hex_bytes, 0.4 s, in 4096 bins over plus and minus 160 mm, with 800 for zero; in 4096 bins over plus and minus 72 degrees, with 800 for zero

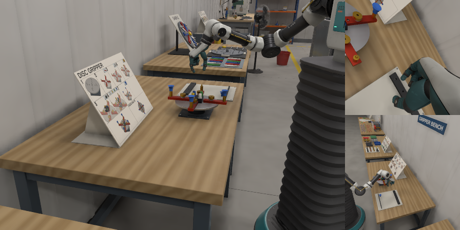R 140 355 1571, 16 98 11, -97 17 -17, 24, tips 15 20 124, 15 74 125, 7 44 74, -10 41 66, -22 39 59. Base. Camera 1327, 0 36 93, 100 -1 0

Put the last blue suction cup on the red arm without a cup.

90156D9328597AE506BF2800800800800800800800800800800800800800800800800800800
